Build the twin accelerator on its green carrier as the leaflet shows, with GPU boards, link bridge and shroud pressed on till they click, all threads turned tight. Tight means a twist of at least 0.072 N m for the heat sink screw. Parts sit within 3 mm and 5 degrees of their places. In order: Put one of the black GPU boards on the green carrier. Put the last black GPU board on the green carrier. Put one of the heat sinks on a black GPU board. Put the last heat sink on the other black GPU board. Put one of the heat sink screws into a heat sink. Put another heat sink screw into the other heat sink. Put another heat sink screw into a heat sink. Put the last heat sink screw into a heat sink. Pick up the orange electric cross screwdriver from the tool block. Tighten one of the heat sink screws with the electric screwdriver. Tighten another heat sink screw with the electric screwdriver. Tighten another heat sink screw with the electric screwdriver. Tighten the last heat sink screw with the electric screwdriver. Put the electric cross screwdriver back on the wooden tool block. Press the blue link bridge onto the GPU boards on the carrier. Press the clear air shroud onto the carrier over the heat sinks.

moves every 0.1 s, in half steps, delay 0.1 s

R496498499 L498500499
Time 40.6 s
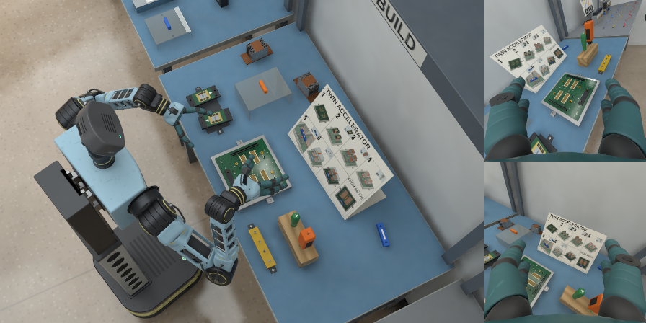C566 R521906419563537568577479440112t519434631i519566631m481566631r481434631e484957356 L463948478584538462450528418112t519566631i519434631m481434631r481566631e358972517

B500495500
B501484500
L499498497 B502469500
R508504490 B503458499
B504454499
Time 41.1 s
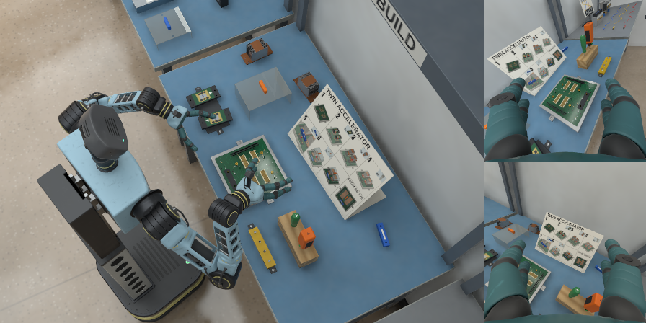C566 R528905411564537568577478440112t519434631i519566631m481566631r481434631e492958348 L470948471584538462450528418112t519566631i519434631m481434631r481566631e366972509

B504456500
B503465500
B501480500
hold
hold
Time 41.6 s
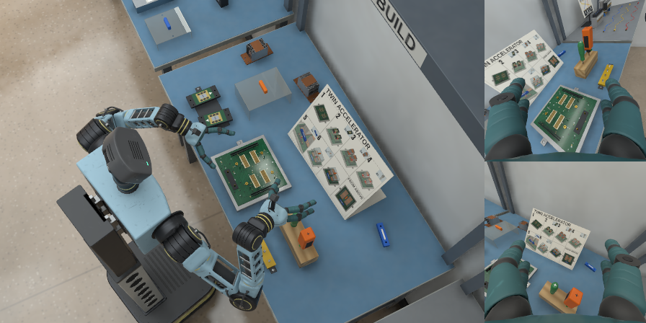C566 R540906399563537568577479440112t519434631i519566631m481566631r481434631e502957337 L482948459584539462450528418112t519566631i519434631m481434631r481566631e375972499

hold
R501500496
hold
hold
hold
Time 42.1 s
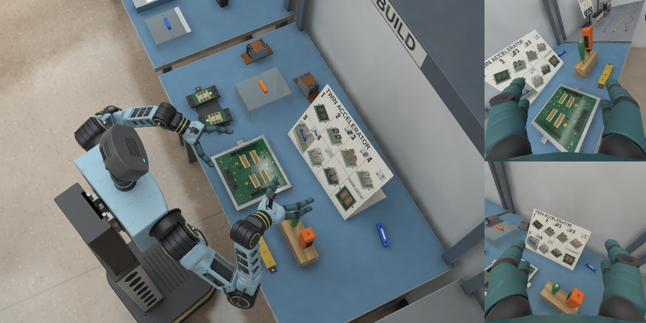C566 R539906399563537568577479440112t519434631i519566631m481566631r481434631e502957337 L482948459584539462450528418112t519566631i519434631m481434631r481566631e376972499

hold
hold
hold
hold
L500504511502496501500t500494500i500506500m500506500r500494500
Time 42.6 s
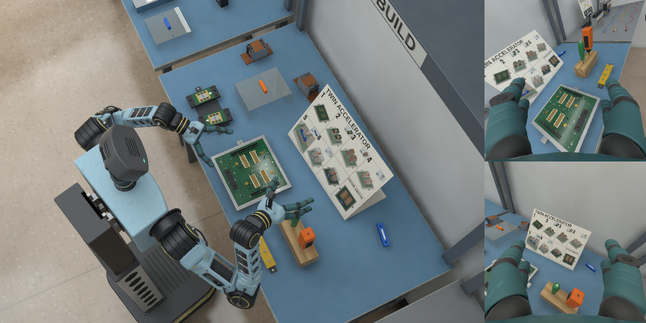C566 R539906400563537568577479440112t519434631i519566631m481566631r481434631e502957337 L481948460584538462450528418112t519566631i519434631m481434631r481566631e376972499

L501512526501492503500t500488500i500512500m500512500r500488500
L498522544502488505500t500488500i500512500m500512500r500488500
L492530559503482510500t500489500i500511500m500511500r500489500
L480544580504474512500t500490500i500511500m500511500r500489500
L470556600502466516500t500496501i500507501m500507501r500493501
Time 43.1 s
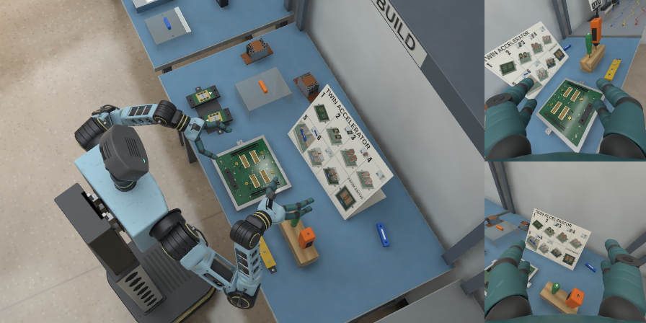C566 R539906400563537568577479440112t519434631i519566631m481566631r481434631e502957337 L481952467585542469456527415088t519551631i519448631m481448631r481552631e373971500

L464568617501460520500t500484500i500525500m500525500r500475500e429488496
L462574627500456522500t500497500i500505500m500505500r500495500e436488493
L464578632500454523500t500483498i500524497m500524497r500476497e448490491
L465578634497452525500t500505499i500492499m500492499r500508499e460490493
L469578636493452523500e474494494
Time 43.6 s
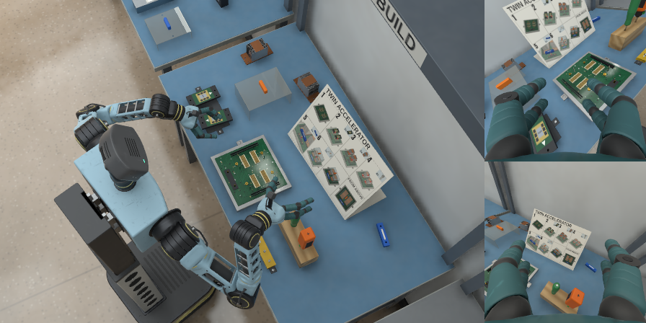C566 R539906400563537568577479440112t519434631i519566631m481566631r481434631e502957337 L474969495583555496481521404051t519536631i519469631m481469631r481531631e358968499

L469578636491450522500e487498495
L468578638488450521500e497502497
L468576638485450522500e507504498
L470578639484450520500
L471576637483450517500
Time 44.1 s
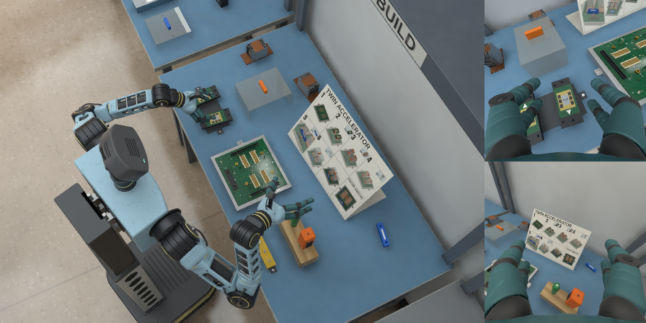C566 R539906400563537568577479440112t519434631i519566631m481566631r481434631e502957337 L468983522573567515509512401073t519545631i519456631m481456631r481544631e356968498

L472572628482452514500
L472566616480454512500
L477550592484464509500
L484536564490474505500
L490520537495484502500e518508498
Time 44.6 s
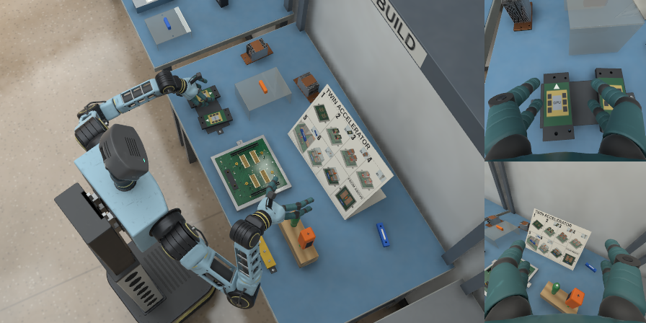C566 R539906400563537568577479440112t519434631i519566631m481566631r481434631e502957337 L463998547560576526539501408073t519545631i519456631m481456631r481544631e362968500

hold
hold
hold
hold
hold
hold
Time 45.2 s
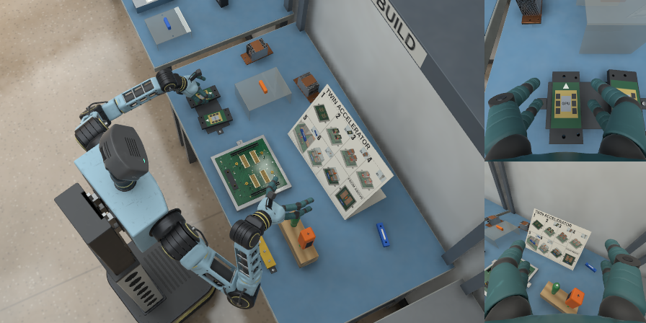C566 R539906400563537568577479440112t519434631i519566631m481566631r481434631e502957337 L462999549558576527542500409073t519545631i519456631m481456631r481544631e363969499

hold
hold
hold
L496498499
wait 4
L501498498e487472527
Le474442550
Le468418567
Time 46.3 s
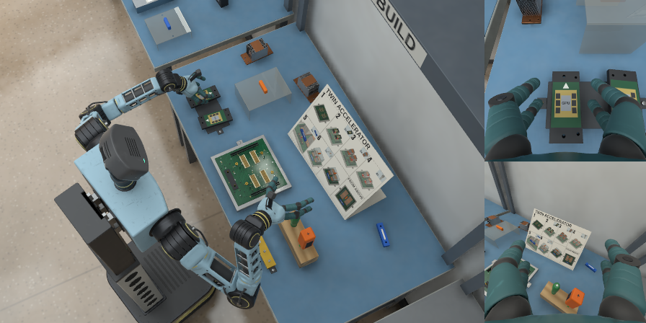C566 R539906400563537568577479440112t519434631i519566631m481566631r481434631e502957337 L462999549558576527542500409073t519545631i519456631m481456631r481544631e362969500

Le470410566
Le480412559
Le487414551
Le493420545
Le498426538
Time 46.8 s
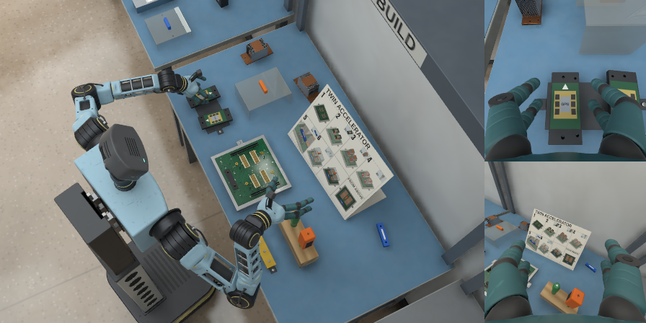C566 R539906400564537568577479440112t519434631i519566631m481566631r481434631e502957337 L463999549558576528542501409073t519545631i519456631m481456631r481544631e357948515

Le503434531
L496500500
hold
hold
hold
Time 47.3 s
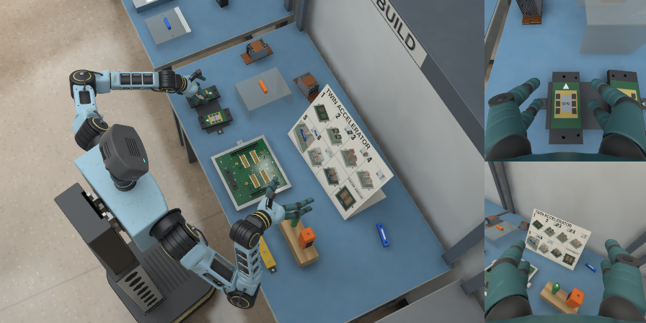C566 R539906400564537568577479440112t519434631i519566631m481566631r481434631e502957337 L462999549558576528542500409073t519545631i519456631m481456631r481544631e357940518

L498498499
hold
Lt500498500i500501500m500501500r500499500
L499504497t500496500i500504500m500504500r500496500
L499514497t500492500i500511500m500511500r500489500
L501528498t500500501i500501500m500501500r500499500
L501538498497500501500t500502500i500498500m500498500r500502500
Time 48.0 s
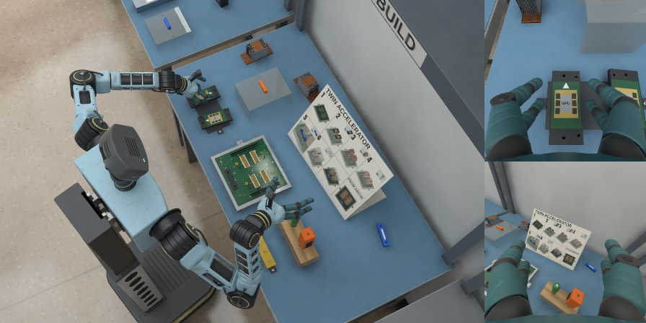C566 R539906400563537568577479440112t519434631i519566631m481566631r481434631e502957337 L462999549558576527542500409062t519539631i519462631m481462631r481538631e357941518

L501534496
L499522497
L499508497500498500500
Lt500499500i500501500m500501500r500499500
Lt500488500i500511500m500511500r500489500
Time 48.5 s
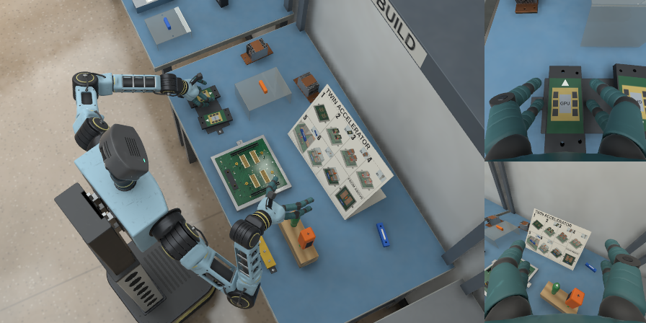C566 R539906400563537568577479440112t519434631i519566631m481566631r481434631e502957337 L463999549558577527543500410069t519543631i519458631m481458631r481542631e359943518

Lt500490500i500515499m500515499r500485499
Lt500496500i500504500m500504500r500496500
Lt500499500i500502500m500502500r500498500
Lt500487497i500518495m500522495r500478495
Lt500475493i500536487m500538487r500462487
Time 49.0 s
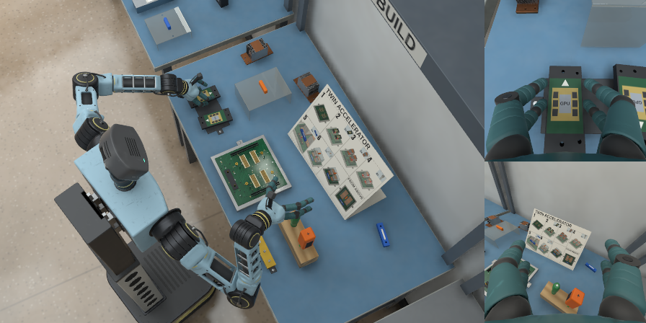C566 R539906400563537568577479440112t519434631i519566631m481566631r481434631e502957337 L463999549558577527543500410045t519531631i519470631m481465631r481535631e359943518

Lt500474491i500538483m500543482r500457482
Lt500509503i500487503m500503500r500497500
Lm500504500r500496500
hold
Lt500507501m500506500r500494500
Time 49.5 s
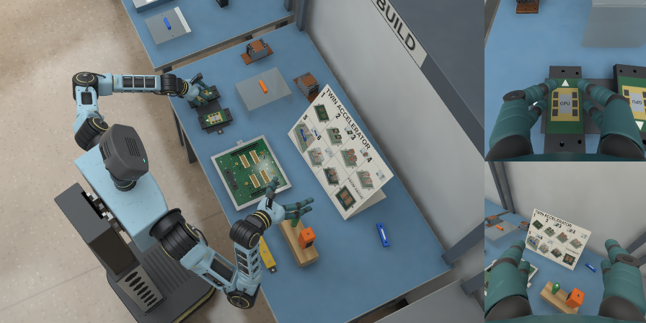C566 R539906400563537568577479440112t519434631i519566631m481566631r481434631e502957337 L463999549558577527543500410039t519529631i519474630m481465631r481535631e359943518

Lm500507500r500493500
Lm500508500r500492500
Lm500509499r500491499
hold
Lm500510498r500490498
Lm500511498r500489498
hold
L498496499m500512498r500488498
L498482499m500513498r500487498
L503466493
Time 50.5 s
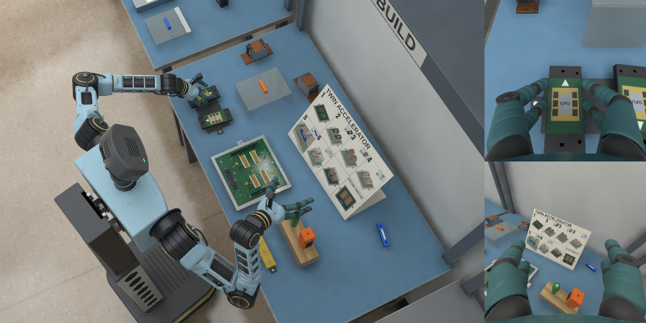C566 R539906400563537568577479440112t519434631i519566631m481566631r481434631e502957337 L462999549558577527543500410046t519531631i519470631m481465631r481535631e359943518

L517448472m500514498r500486498e503484508
L534442445m500515498r500485498
L557450415
L573462389m500516497r500484497
L585472374m500517497r500483497
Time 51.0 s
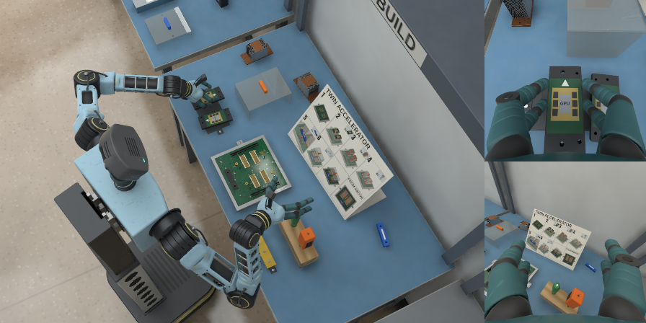C566 R539906400564537568577479440112t519434631i519566631m481566631r481434631e502957337 L471996537558577527543500410046t519531631i519469631m481465631r481534631e363943519

L587478369
L587478369501500498500m500518496r500482496
L587478369m500519496
L586478366r500481496
L586478366m500520496
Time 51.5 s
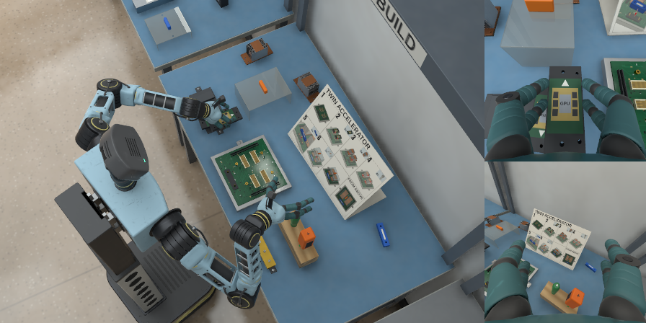C566 R539906400564537568577479440112t519434631i519566631m481566631r481434631e502957337 L489992511558577528543500410046t519531631i519469631m481466631r481534631e384954515

L586478366r500480496
L586480370m500521495
L581488373m500522495r500479495e621490453
L572498386r500478495e609468461
L551520419m500523495e580464477
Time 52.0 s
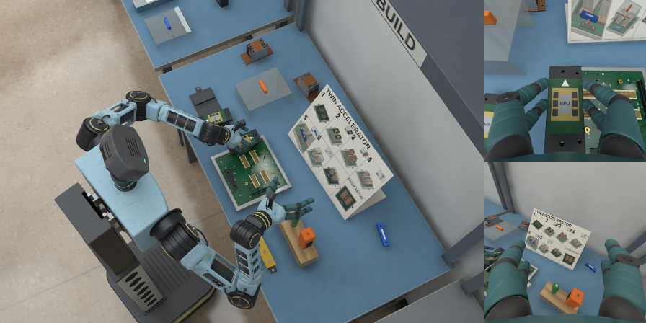C566 R539906400564537568577479440112t519434631i519566631m481566631r481434631e502957337 L508989484558577528543500410046t519531631i519469631m481466631r481534631e409955505

L527536453r500477495e546474488
L509534482e519486496
Lm500524494r500476494
Lm500525494r500475494
hold
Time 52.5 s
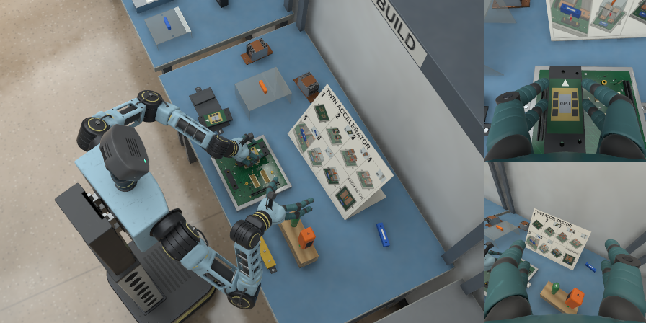C566 R539906400563537568577479440112t519434631i519566631m481566631r481434631e502957337 L512995478558576528543500410046t519531631i519469631m481466631r481534631e415952504

Lm500526494r500474494
Lr500474493
Lm500527493r500473493
hold
Lm500528493r500472493
Lr500472492
Lm500529492r500471492
hold
Lm500530492r500470492
Lr500470491
Lm500531491r500469491
hold
Lm500532491r500468490
hold
Lm500532490r500467490
Lm500533490
L496498499r500466489
L493498497501500498500m500534489
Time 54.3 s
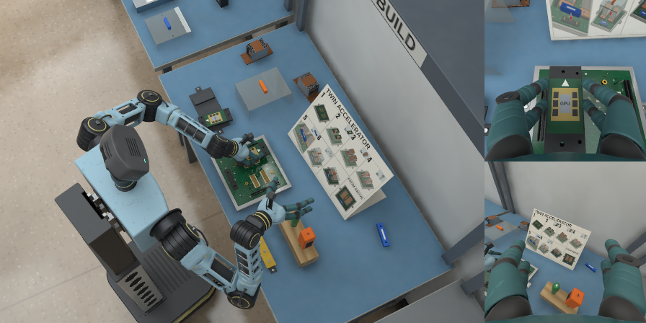C566 R539906400563537568577479440112t519434631i519566631m481566631r481434631e502957337 L512995478558577527543500410046t519531631i519469631m481466631r481534631e415952504

L490500494e499496504
L488502493r500465488e500492506
L490504494501500498500m500535488r500464488e502488507
L493504497e504488506
L496508500m500536488
